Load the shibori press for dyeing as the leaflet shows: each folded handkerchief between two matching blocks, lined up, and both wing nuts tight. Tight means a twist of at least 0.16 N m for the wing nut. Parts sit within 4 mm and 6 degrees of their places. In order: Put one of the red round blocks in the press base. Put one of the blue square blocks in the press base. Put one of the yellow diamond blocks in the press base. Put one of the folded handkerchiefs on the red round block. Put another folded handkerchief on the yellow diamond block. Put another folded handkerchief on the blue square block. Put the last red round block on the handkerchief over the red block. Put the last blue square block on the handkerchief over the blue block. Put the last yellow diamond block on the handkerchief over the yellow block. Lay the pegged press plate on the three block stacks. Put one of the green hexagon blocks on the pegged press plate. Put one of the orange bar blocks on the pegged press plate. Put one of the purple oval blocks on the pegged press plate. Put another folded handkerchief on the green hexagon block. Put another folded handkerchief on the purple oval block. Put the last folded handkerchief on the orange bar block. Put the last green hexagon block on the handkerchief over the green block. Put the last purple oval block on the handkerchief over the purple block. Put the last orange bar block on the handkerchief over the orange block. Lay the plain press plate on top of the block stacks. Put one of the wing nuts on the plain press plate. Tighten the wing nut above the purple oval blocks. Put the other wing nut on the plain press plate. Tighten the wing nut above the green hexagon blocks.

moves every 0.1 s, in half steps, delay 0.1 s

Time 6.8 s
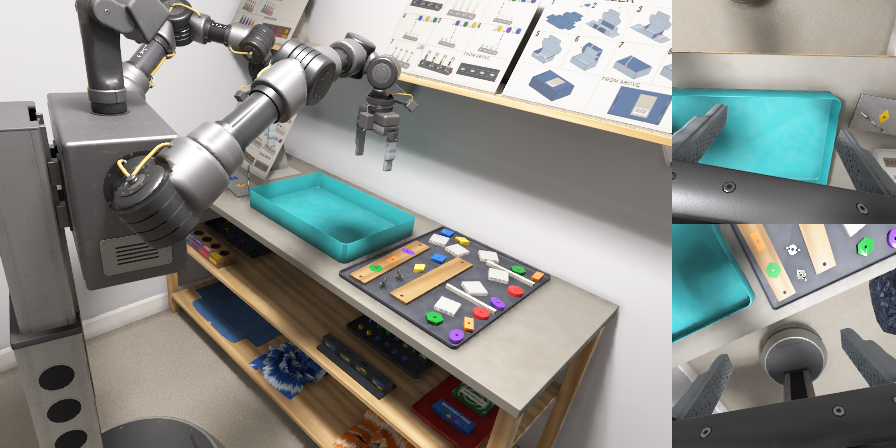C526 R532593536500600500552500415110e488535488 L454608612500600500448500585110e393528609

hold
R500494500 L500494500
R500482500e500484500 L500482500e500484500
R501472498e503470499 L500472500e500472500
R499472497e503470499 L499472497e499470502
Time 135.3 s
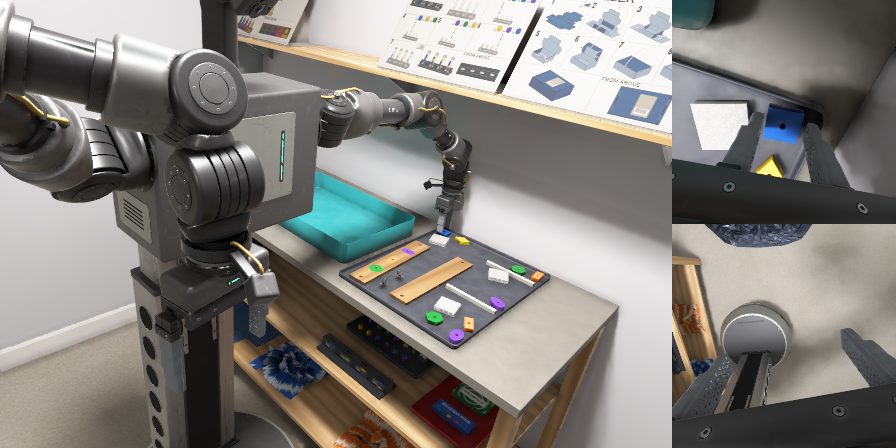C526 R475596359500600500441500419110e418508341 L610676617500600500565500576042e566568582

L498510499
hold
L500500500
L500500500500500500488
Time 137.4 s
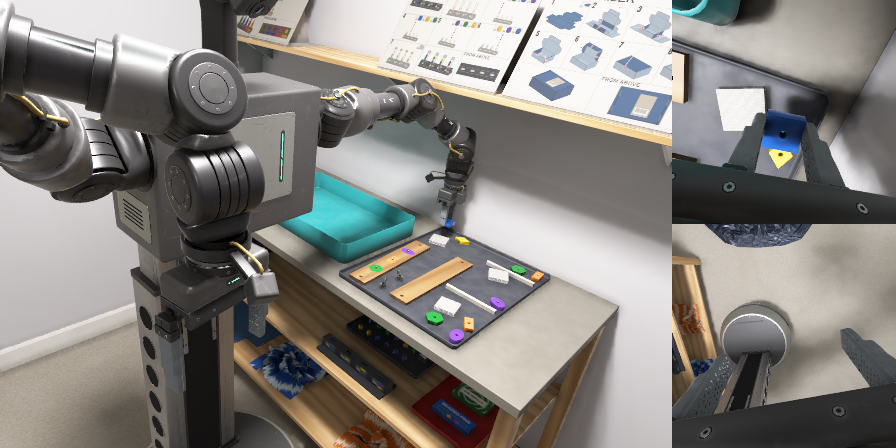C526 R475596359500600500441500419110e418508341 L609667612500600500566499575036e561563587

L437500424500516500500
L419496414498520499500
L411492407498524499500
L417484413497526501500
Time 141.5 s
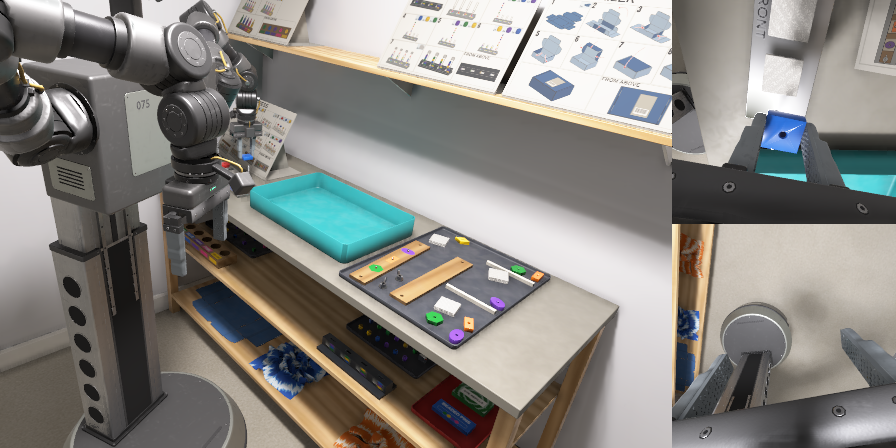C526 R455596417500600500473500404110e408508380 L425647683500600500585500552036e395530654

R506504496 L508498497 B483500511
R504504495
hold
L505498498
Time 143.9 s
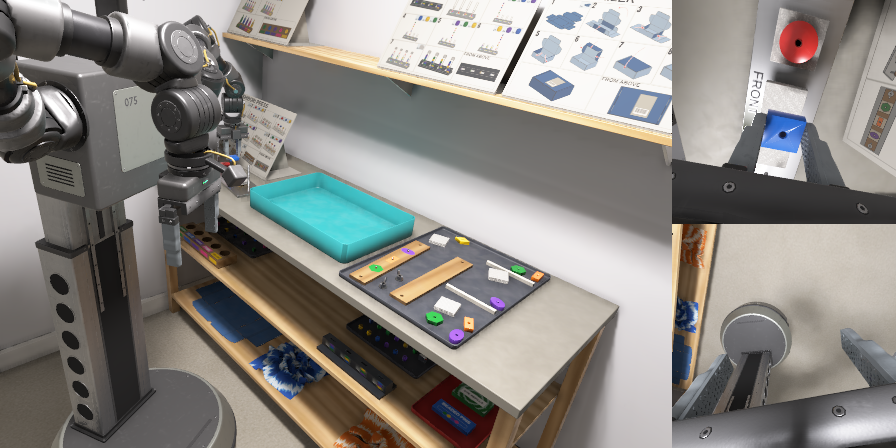C526 R451596422500600500476500403110e405509384 L412659703500600500583500555036e391544664

L498548499
L499528497
L501512498
hold
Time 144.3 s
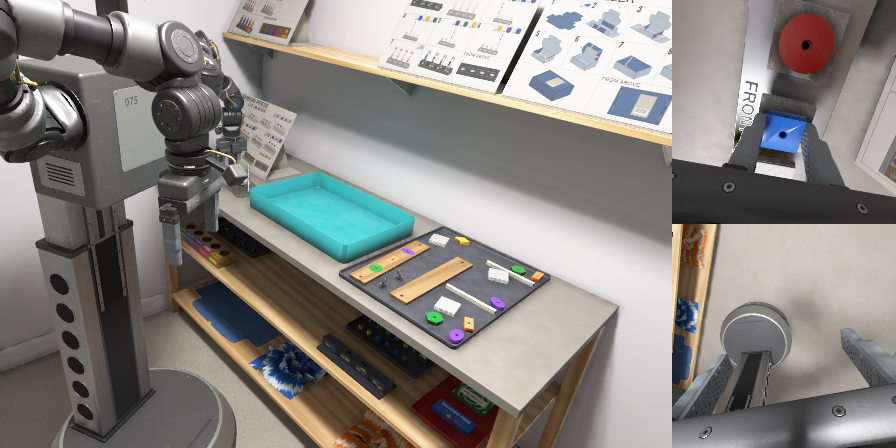C526 R451596422500600500476500403110e405509384 L412671703501600500583499556036e392553666

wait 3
L500502500
hold
hold
L500502500500500500511
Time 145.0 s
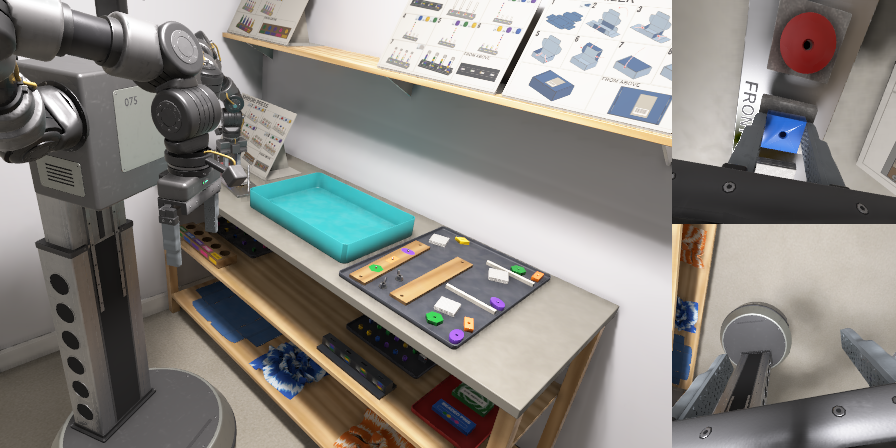C526 R451596422500600500476500403110e405509384 L412671703501600500583499556036e392553666

hold
hold
hold
L500488500
L500468500
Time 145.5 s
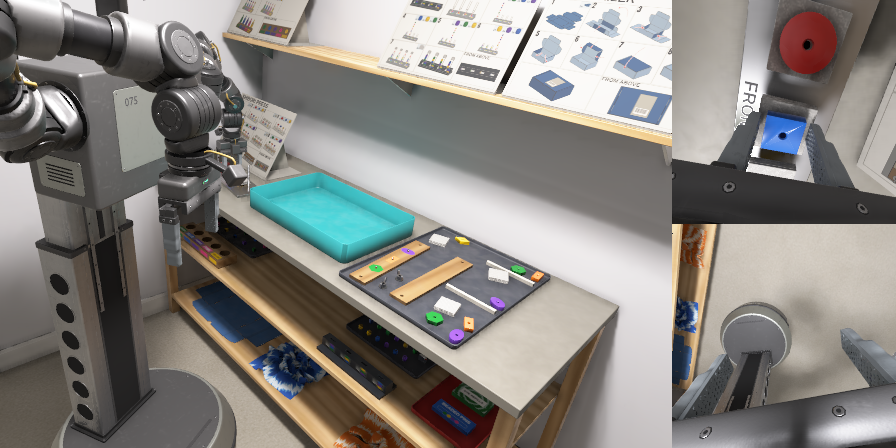C526 R451596422500600500476500403110e405509384 L412671703500600500583500556047e392554666

L505444493500498500500
L511426485500492500500
L516428476500472500500
L520448474498444499500
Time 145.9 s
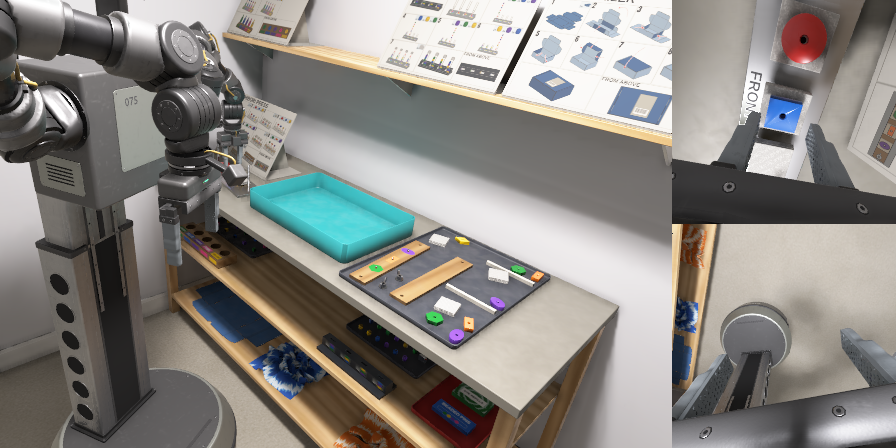C526 R451596422500600500476500403110e405509384 L413661702500600500581500558047e391544664

L520466472498426499488
L520478474498422499500
L520484474497420501500e474512494
L520488474497422501500e480514496
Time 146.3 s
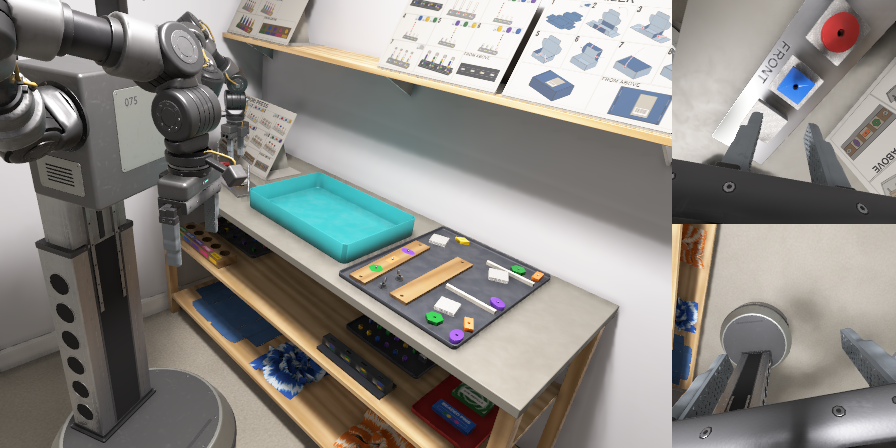C526 R451596422500600500476500403110e405509384 L417652696501600500545499589036e385540662

L522494472500420500500
L523508471500420500500
L520522472500434500500
L513536484500462500500
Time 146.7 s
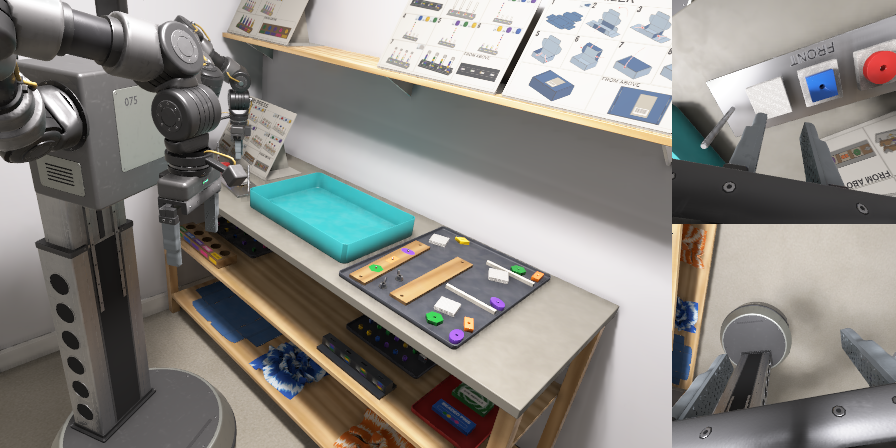C526 R451596422500600500476500403110e405508384 L422651690501600500488500599035e382544661

L508534492500484500500
hold
hold
hold
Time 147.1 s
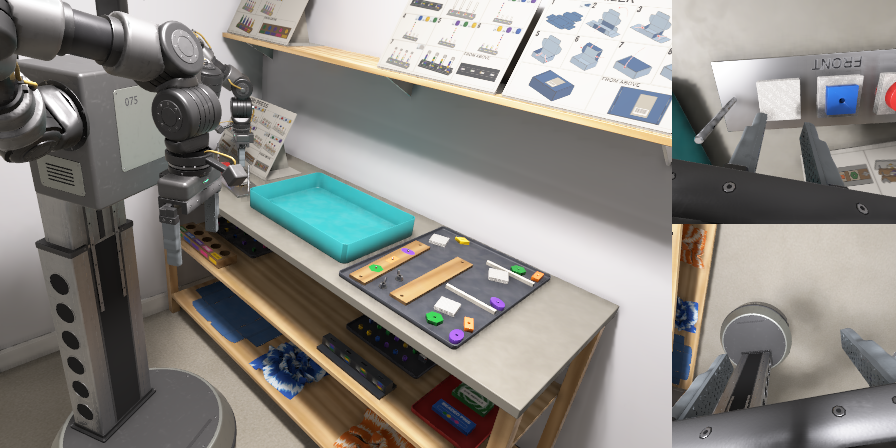C526 R451596422500600500476500403110e405509384 L424657688500600500470500595035e382549662

hold
hold
hold
B501500499
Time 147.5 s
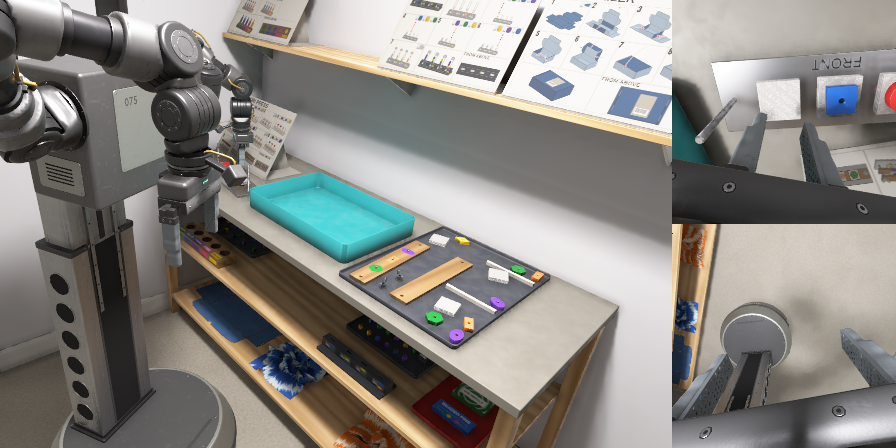C526 R451596422500600500476500403110e405508384 L424657688500600500471500596035e382549662

B506500495
B516500488
B528499480
L508500497 B539499471
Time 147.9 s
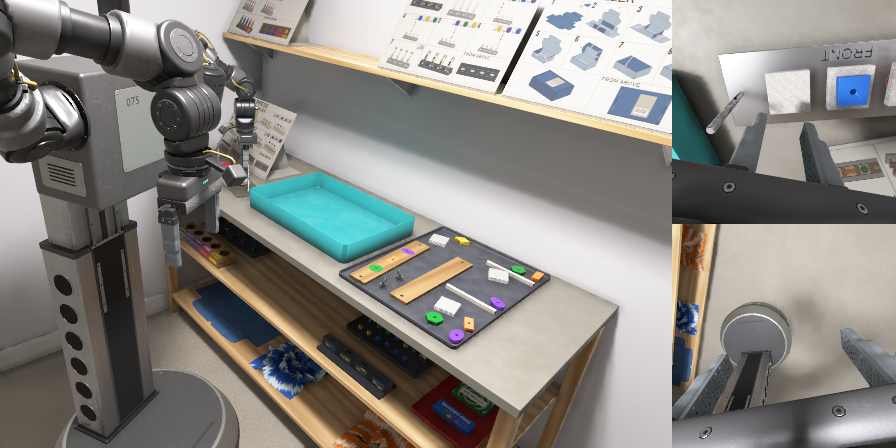C526 R452596420501600500474500403110e406508382 L430657686501600500472500596035e386549661

B548498464
R505504493 L506498496499500502500 B556498460
B562497456
B565497455
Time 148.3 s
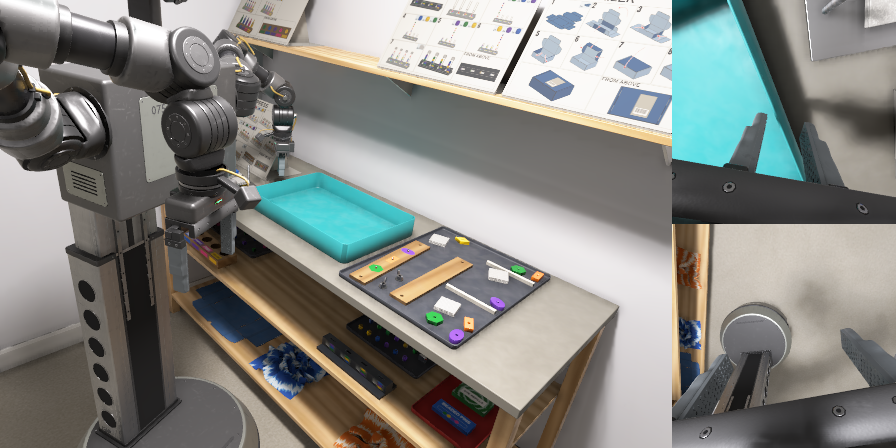C526 R461596402500600500464500407110e410509372 L469657670500600500483500599035e419549651

B566497454
B565497456
B562497457
B558498461
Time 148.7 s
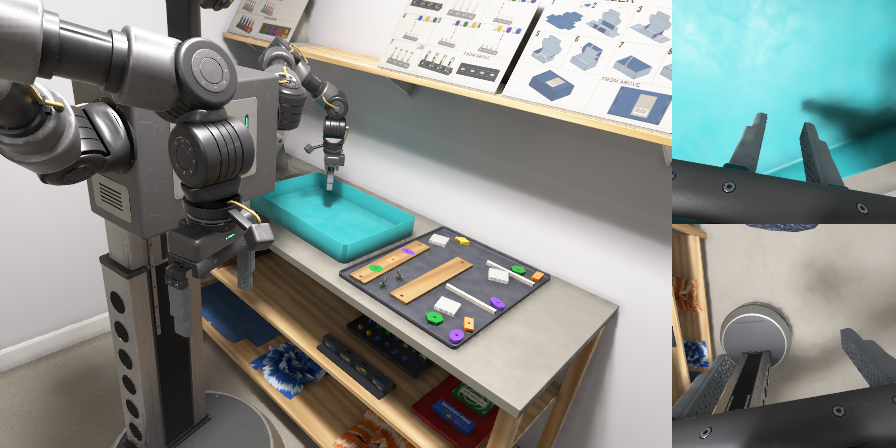C526 R470597379500600500451500413110e414509357 L514657643500600500497500600035e462549632

B550498467
R497498503 B541499472
B531499478
B520499487
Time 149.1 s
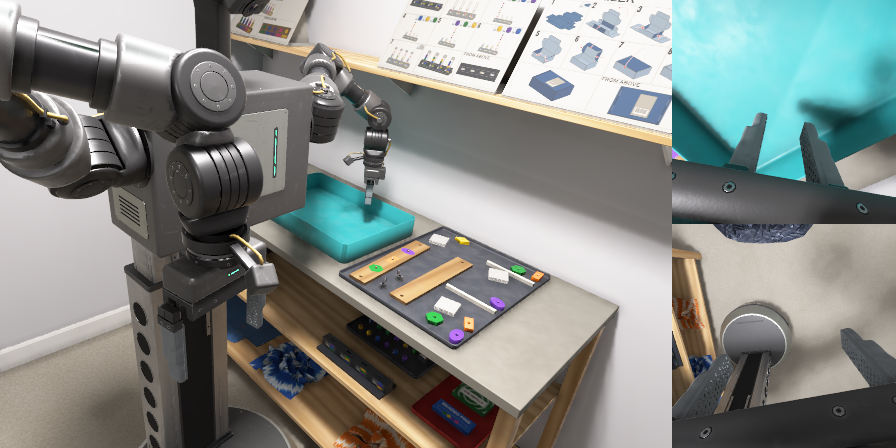C526 R474597362500600500443500418110e417509345 L544657620500600500507500600035e494549613

L493502506
hold
hold
R498498504 L499500502
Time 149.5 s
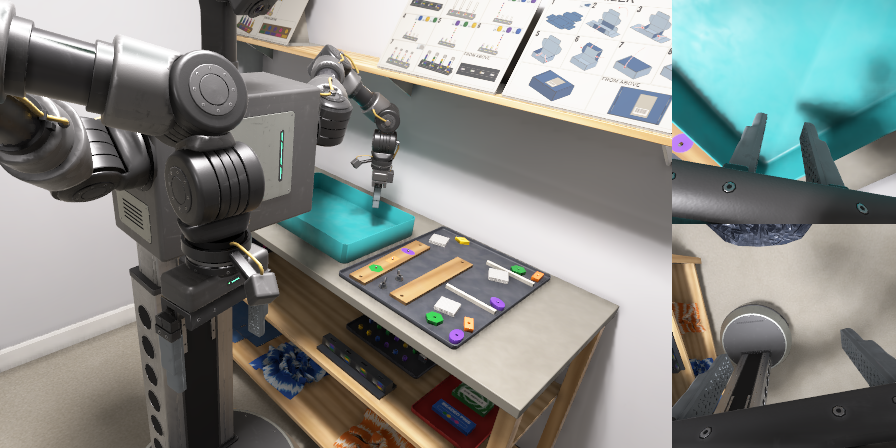C526 R475596360500600500442500419110e418509342 L548657617500600500508500600035e500549609

hold
hold
hold
hold
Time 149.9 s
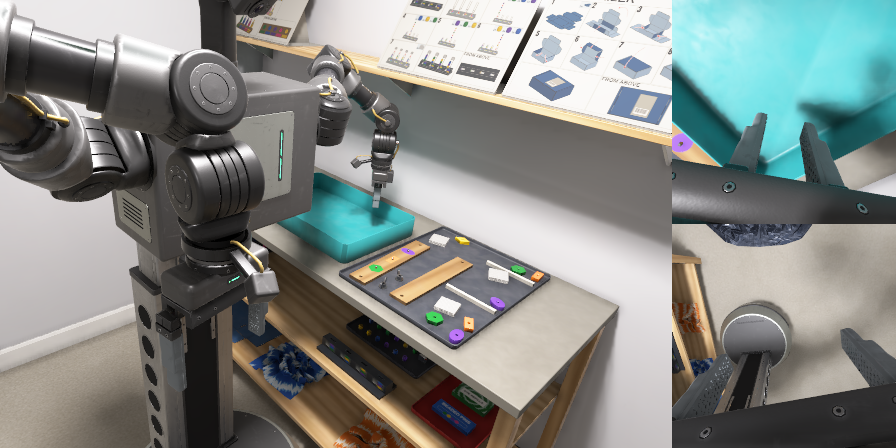C526 R475597360500600500442500419110e418509342 L548657617500600500508500600035e500549609

hold
hold
hold
L501478498 B500500500
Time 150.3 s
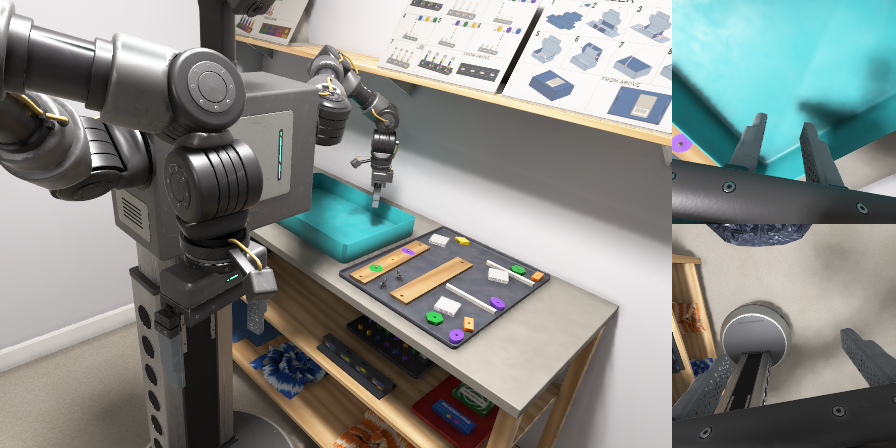C526 R475596360500600500442500419110e418509342 L548657617500600500508500600035e500549609

L499458497
L494450489
L494454478
L505472461
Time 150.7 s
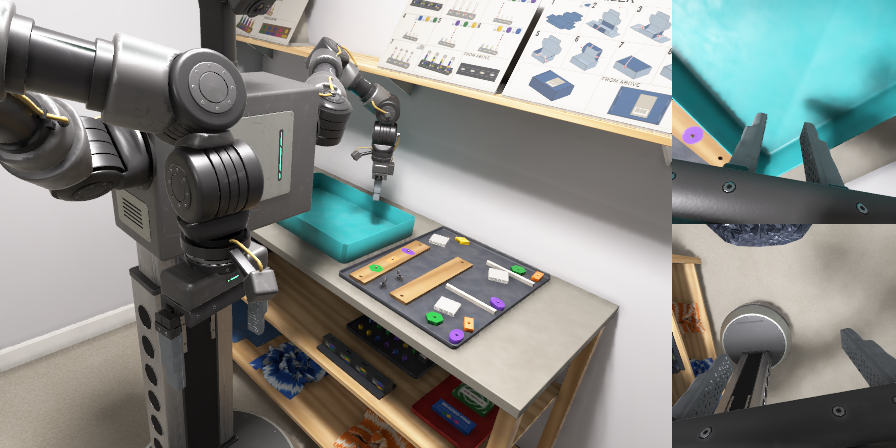C526 R475596360500600500442500419110e418509342 L548649616500600500508500600035e499544608

L523492445
L547504424
L565508406
L572522400e587530499
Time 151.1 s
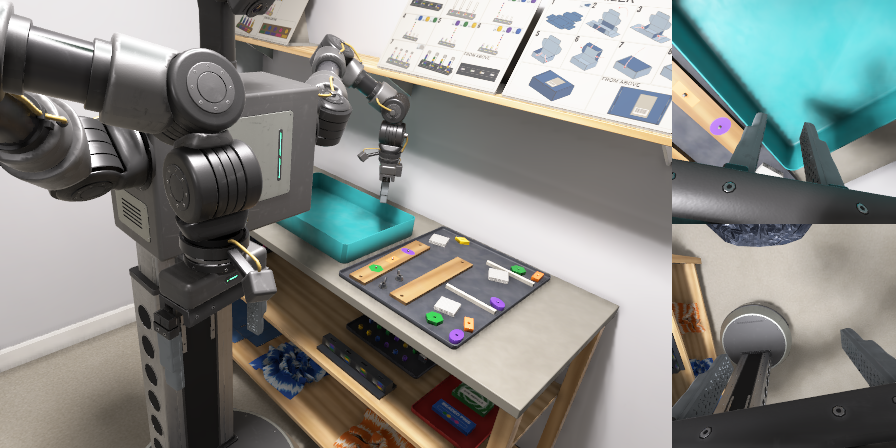C526 R474596360500600500442500419110e418509342 L554647602500600500508500600035e502542607

L573538403e600542494
L578552418500502500500e607550488
L583564437
L589566479
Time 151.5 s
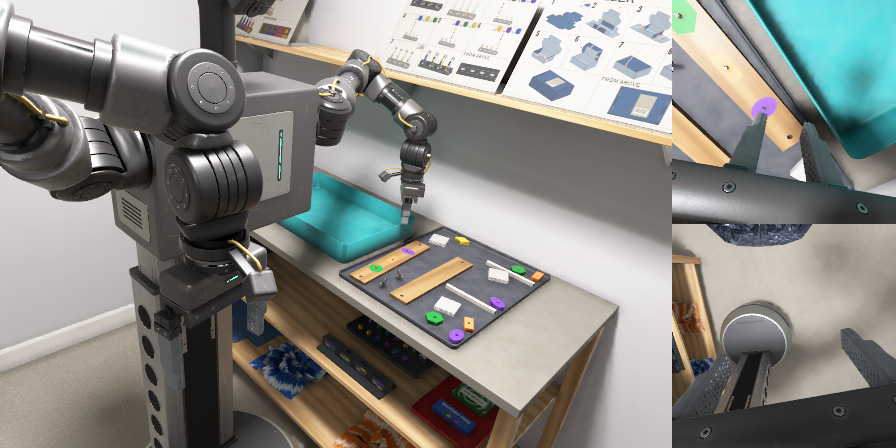C526 R475596360500600500442500419110e418509342 L570656583500600500509500600035e523550606

L593564517
L597548543
L602530556
L607514564
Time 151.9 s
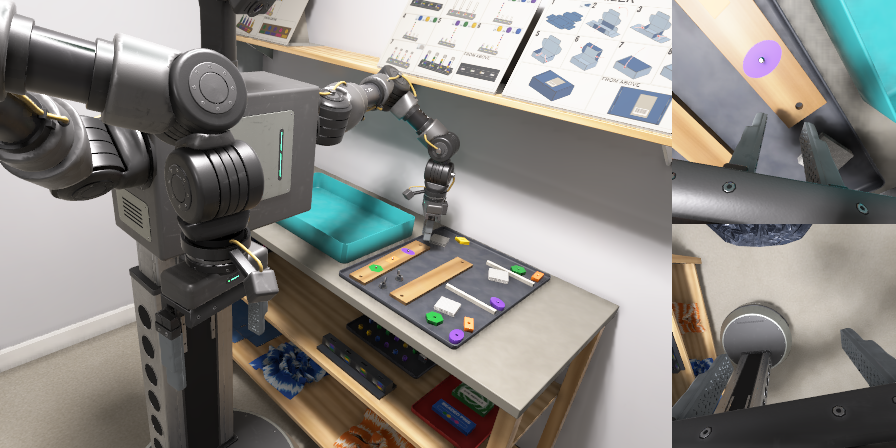C526 R475596360500600500442500419110e418508342 L590668587499600500509501600035e543558599

L610504568
L608500563
L601498555
L577498539
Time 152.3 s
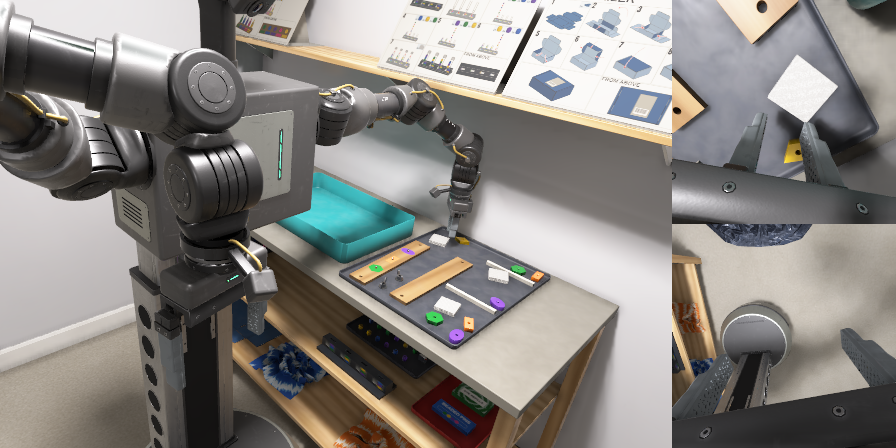C526 R475596360500600500442500419110e418508342 L613669599499600499509501600035e561563587

L553498524
L525498513
hold
hold
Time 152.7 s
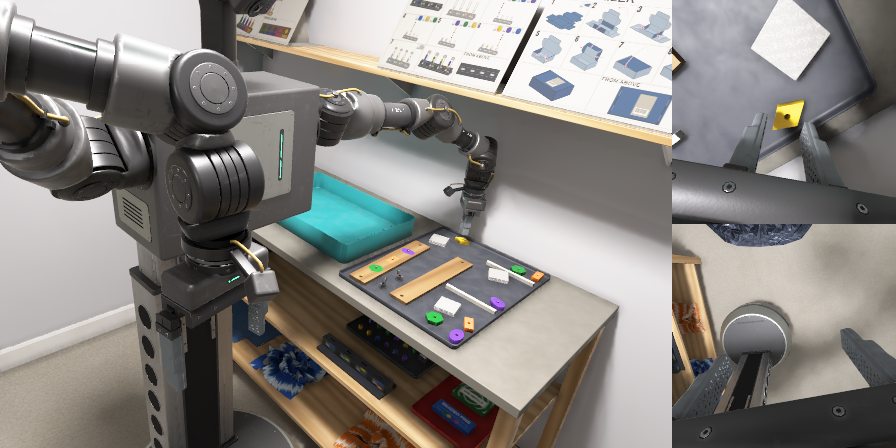C526 R475596360500600500442500419110e418508342 L623669604500600499509501600035e572570576

L499498502
hold
hold
hold
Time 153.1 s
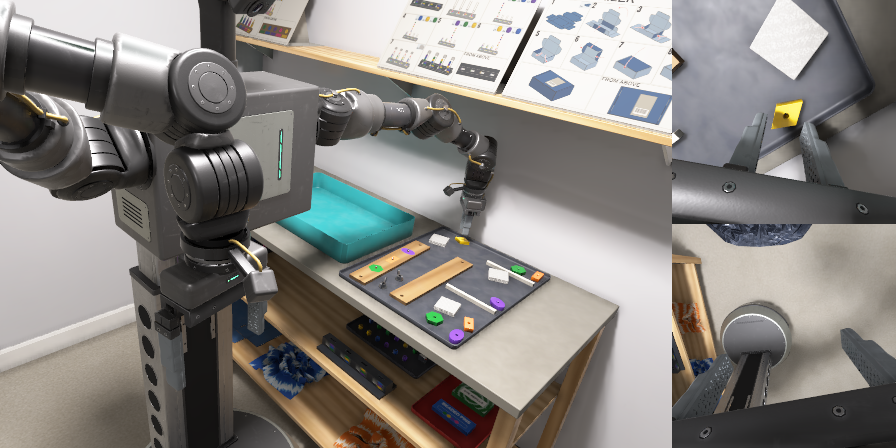C526 R475596360500600500442500419110e418508342 L623669604500600500509500600035e572570576

hold
L497512503
L498528506
L498538506
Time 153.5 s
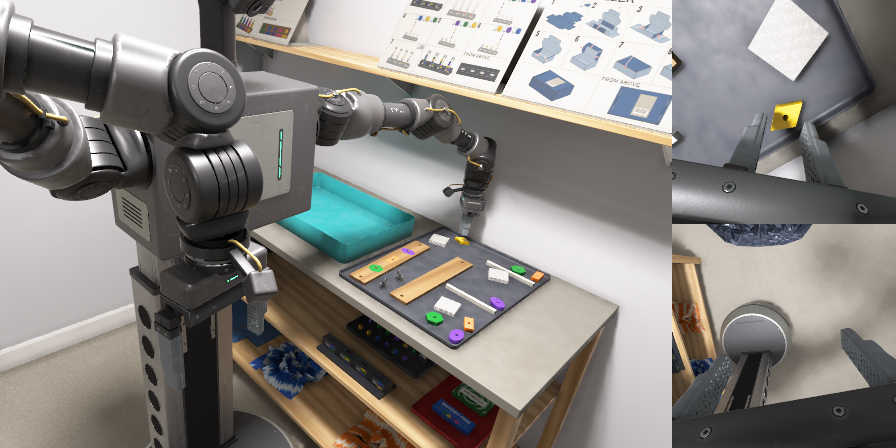C526 R475596360500600500442500419110e418508342 L623671604500600500509500600035e572571576

L499538502
L500530500
L500520500
L500510500
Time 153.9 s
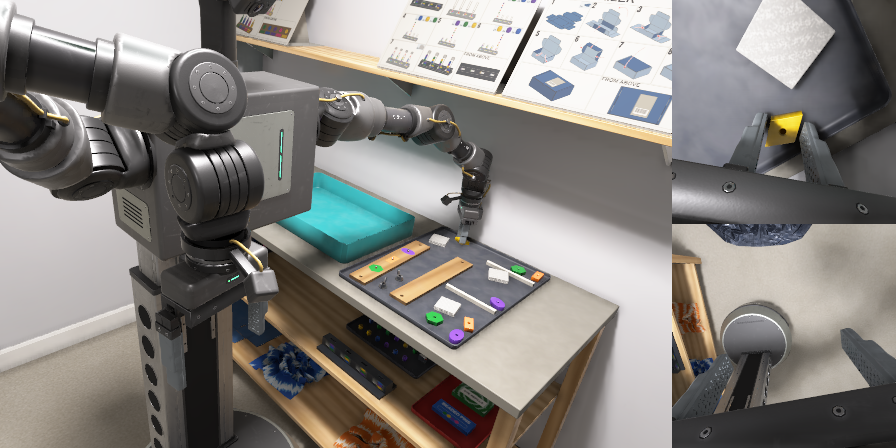C526 R475596360500600500442500419110e418508342 L623678605500600500509500600035e573575573

hold
hold
L500500500500500500486
hold
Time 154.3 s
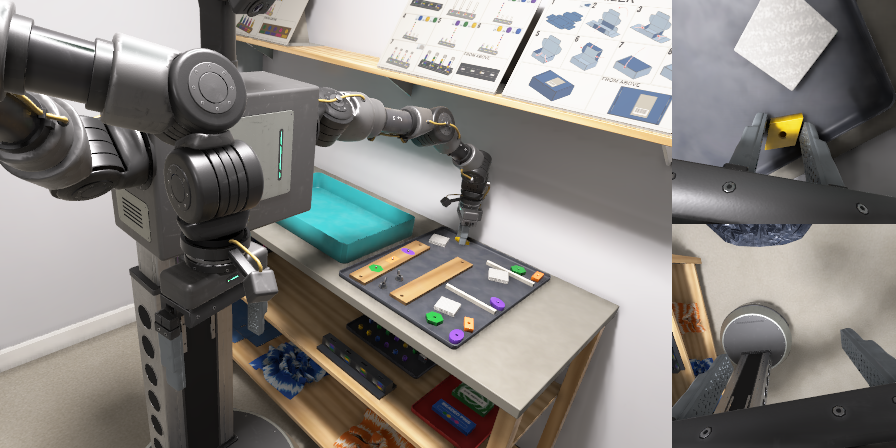C526 R475596360500600500442500419110e418508342 L623679605500600500509500600035e573576573

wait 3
L500500500500500500493
hold
hold
L500480500
L498458499
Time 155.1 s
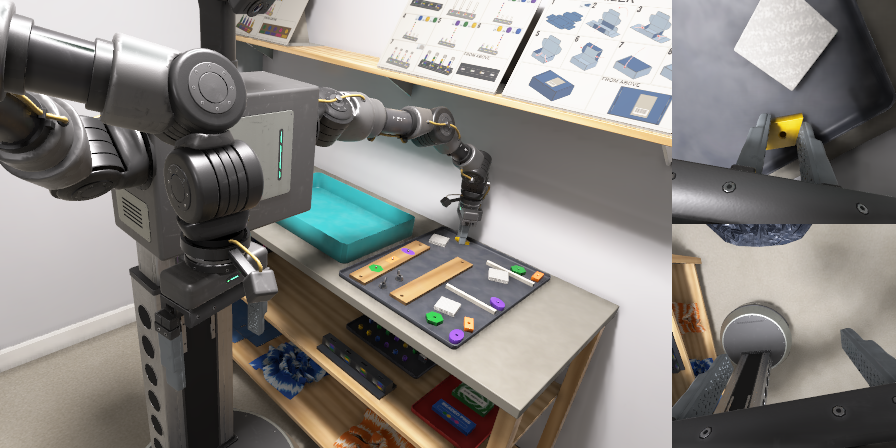C526 R475596360500600500442500419110e418508342 L623679605500600500509500600028e573577573

L489444495
L476444490500498500500
L453462478500494500500
L432486465499490502500e429470566
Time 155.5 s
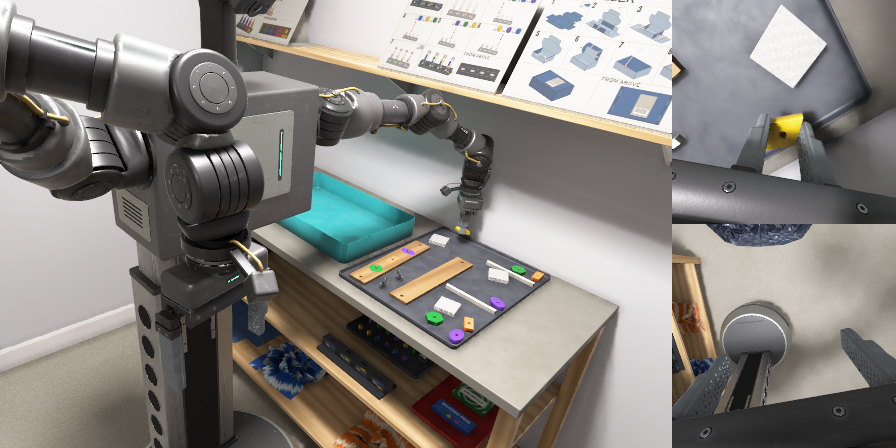C526 R475596360500600500442500419110e418508342 L620668603501600500508500600028e569568579

L410496451499480502500e413478572
L397500440499470502500
L391496435498462499500
L389490434498458499500
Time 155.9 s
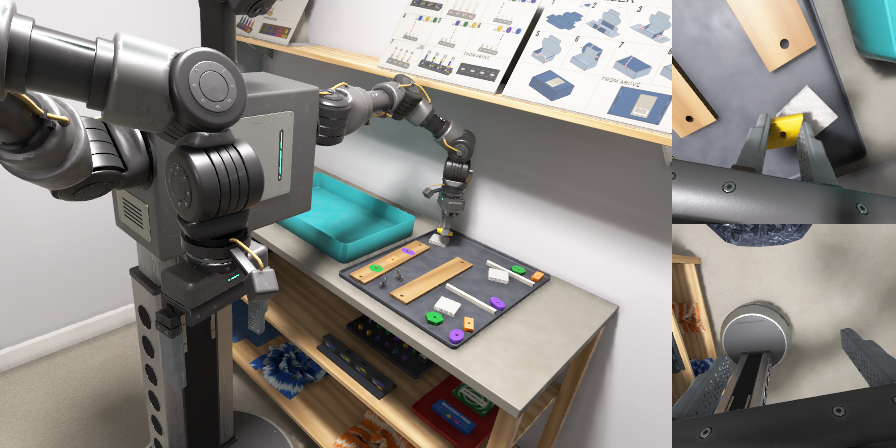C526 R475596360500600500442500419110e418508342 L600667593500600501491499600028e552562594

L392472437497456501500
L397454446497454501500e411490537
L408446470499456502500
L418446498499462502500
